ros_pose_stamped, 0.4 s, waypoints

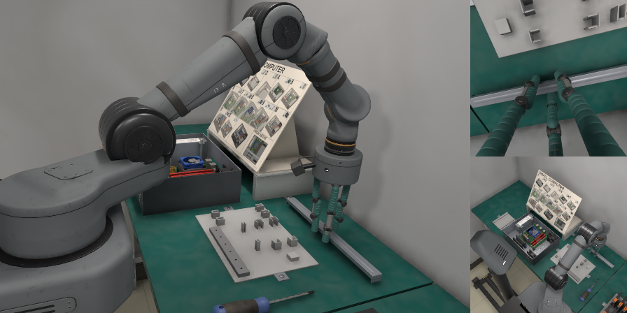R 612 121 25, 0 2 -100, -50 87 2, 36. Base. Camera 103 -518 491, 37 86 -35, 93 -37 5
pose: {position: {x: 0.6125, y: 0.1214, z: 0.0249}, orientation: {x: -0.256, y: 0.967, z: 0.011, w: 0.001}}
gripper: {position: 0.0355}
base: {forward: 0.0000, left: 0.0000, turn_left: 0.000}

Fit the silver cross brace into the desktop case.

pose: {position: {x: 0.5913, y: 0.1317, z: 0.1109}, orientation: {x: -0.256, y: 0.967, z: 0.011, w: 0.001}}
gripper: {position: 0.0246}
